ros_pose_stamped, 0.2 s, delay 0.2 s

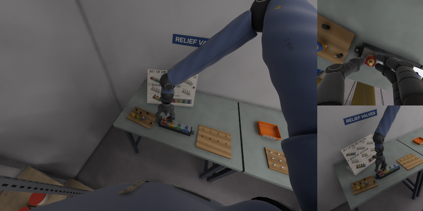R 627 16 78, 1 1 -100, 7 -100 0, 28, tips 0 -26 177, 15 24 178, -15 25 178. Base. Camera 135 5 826, 63 8 -77, 12 -99 0
pose: {position: {x: 0.6265, y: 0.0164, z: 0.0775}, orientation: {x: -0.999, y: -0.037, z: -0.005, w: 0.003}}
gripper: {position: 0.0282}
thumb: {thumb_x: 0.0000, thumb_y: -0.0262, thumb_z: 0.1770}
index: {index_x: 0.0152, index_y: 0.0241, index_z: 0.1778}
middle: {middle_x: -0.0152, middle_y: 0.0248, middle_z: 0.1782}
base: {forward: 0.0000, left: 0.0000, turn_left: 0.000}

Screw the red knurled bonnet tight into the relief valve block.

pose: {position: {x: 0.6248, y: 0.0162, z: 0.0777}, orientation: {x: -0.903, y: -0.430, z: -0.004, w: 0.000}}
gripper: {position: 0.0283}
index: {index_x: 0.0152, index_y: 0.0242, index_z: 0.1777}
middle: {middle_x: -0.0152, middle_y: 0.0249, middle_z: 0.1782}
